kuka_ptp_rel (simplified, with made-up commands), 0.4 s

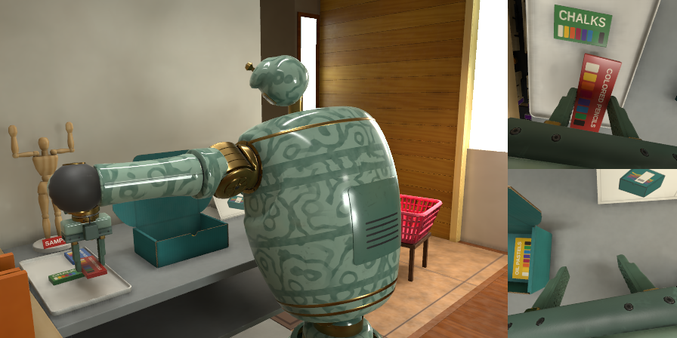R joints 121 40 -98 132 102 -95 109, 489 -113 880, 41 10 -91, 24 -97 0, 75. L joints 55 93 -47 115 116 -95 50, 423 465 788, 2 -1 -100, -4 -100 0, 47. Torso joints 164. Base. Camera -623 766 1209, 77 -62 -18, -63 -78 -2

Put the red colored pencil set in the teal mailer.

R: PTP_REL {A1 0.09, A2 0.08, A3 0.04, A4 0.07, A5 0.08, A6 -0.02, A7 0.00}
L: PTP_REL {A1 14.04, A2 -17.55, A3 0.91, A4 6.52, A5 13.38, A6 -28.79, A7 34.83}
L: GRIP(38.3)
